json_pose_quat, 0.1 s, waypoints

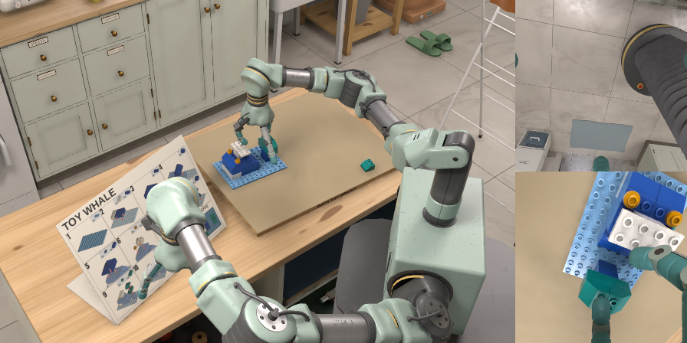R 510 -450 1018, 0 0 -100, 60 -80 0, 110, tips 0 -118 122, 31 18 146, -31 18 147. L 508 218 1199, 0 0 -100, 0 -100 0, 142, tips 0 82 147, 71 -41 147, -71 -41 147. Base. Camera 191 956 2253, 16 -71 -68, -97 -23 1
{"right": {"position": [0.510, -0.450, 1.018], "rotation": [0.000, 0.949, 0.315, 0.000], "gripper": 0.110, "thumb": [0.000, -0.118, 0.122], "index": [0.031, 0.018, 0.146], "middle": [-0.031, 0.018, 0.147]}, "left": {"position": [0.508, 0.218, 1.199], "rotation": [0.001, -1.000, 0.000, 0.001], "gripper": 0.142, "thumb": [0.000, 0.082, 0.147], "index": [0.071, -0.041, 0.147], "middle": [-0.071, -0.041, 0.147]}, "base": [0.000, 0.000, 0.000]}

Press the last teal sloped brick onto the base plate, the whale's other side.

{"right": {"position": [0.510, -0.450, 1.019], "rotation": [0.004, 0.949, 0.315, 0.000], "gripper": 0.109, "thumb": [0.000, -0.117, 0.121], "middle": [-0.031, 0.018, 0.146]}, "left": {"position": [0.509, 0.218, 1.199], "rotation": [0.000, -1.000, 0.000, 0.000]}, "base": [0.000, 0.000, 0.001]}
